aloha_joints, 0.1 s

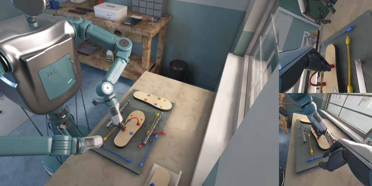R joints 89 54 -109 97 115 -30 -15, 473 -172 95, -26 26 -93, 71 70 0, 9, tips 15 30 124, 15 64 126, 6 44 75. L joints 83 14 -106 96 29 -63 49, 518 1 70, 28 29 -91, -69 72 2, 0, tips 14 -40 126, 16 -53 126, 7 -44 69. Torso joints 293. Base. Camera 841 -498 817, -32 68 -65, 89 45 3
[1.455, 0.252, -1.854, 1.672, 0.503, -1.094, 0.861, 0.00, 0.014, -0.040, 0.126, 0.016, -0.053, 0.126, 0.007, -0.044, 0.069, 1.556, 0.938, -1.900, 1.695, 2.000, -0.526, -0.265, 0.09, 0.015, 0.030, 0.124, 0.015, 0.064, 0.126, 0.006, 0.044, 0.075, 0.293, 0.000, 0.000, 0.000]

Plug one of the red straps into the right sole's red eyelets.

[1.457, 0.250, -1.853, 1.669, 0.516, -1.095, 0.852, 0.00, 0.016, -0.054, 0.122, 0.018, -0.041, 0.122, 0.007, -0.044, 0.069, 1.558, 0.938, -1.900, 1.697, 2.000, -0.527, -0.263, 0.09, 0.015, 0.030, 0.124, 0.015, 0.065, 0.125, 0.006, 0.044, 0.075, 0.292, 0.000, 0.000, 0.000]
